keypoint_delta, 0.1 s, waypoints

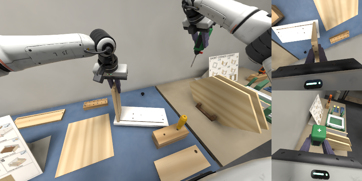R 377 126 571, 63 70 33, 46 0 -89, 42. L -102 310 376, -1 95 30, -100 -2 3, 15. Base. Camera 567, 0 64 77, 100 0 0

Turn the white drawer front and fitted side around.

R499499499505500492495500510 L478480509520500502490498503 B500500500
